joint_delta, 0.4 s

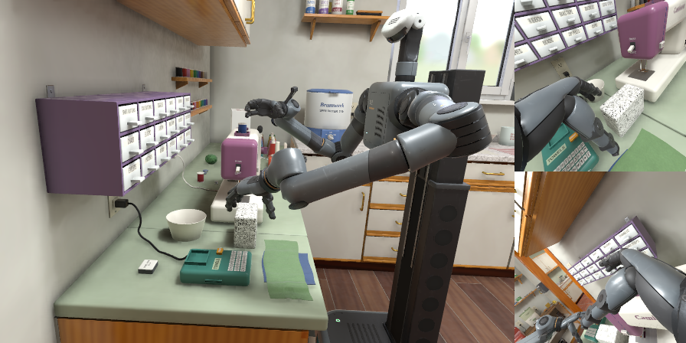R joints 10 30 -1 117 -92 46 -145, 507 -58 385, 0 99 -14, 99 2 17, 96, tips 17 -13 122, 29 106 124, 6 107 125, -18 107 121. L joints 17 89 -43 98 -39 31 134, 526 289 141, -3 -39 -92, -89 42 -16, 96, tips 17 11 123, 29 -104 124, 6 -104 125, -18 -104 121. Torso joints 657. Camera 502 1168 477, 2 -97 -25, -100 -3 4

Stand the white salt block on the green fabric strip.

R500500500501499500501500 L644523351560354374807500t500500500i500500500m500500500r500500500
